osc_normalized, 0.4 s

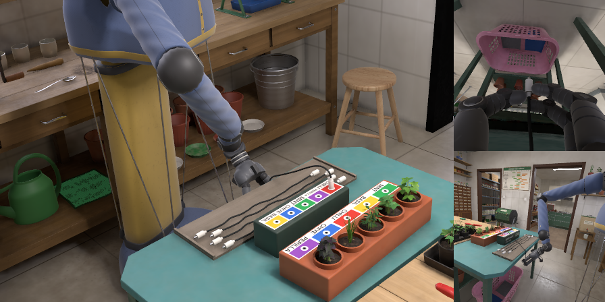R 603 -269 674, 65 -19 -73, 25 97 -2, 4, tips 0 -16 159, 15 13 161, -15 8 159. Base. Camera 1501 -1843 1878, -49 73 -47, 85 52 -7

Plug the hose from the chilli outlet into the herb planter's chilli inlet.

[0.000, 0.000, 0.000, 0.000, 0.000, 0.000, 1.00, 0.000, 0.006, 0.003, 0.000, 0.000, 0.000, 0.000, 0.000, 0.000, 0.000, 0.000, 0.000]
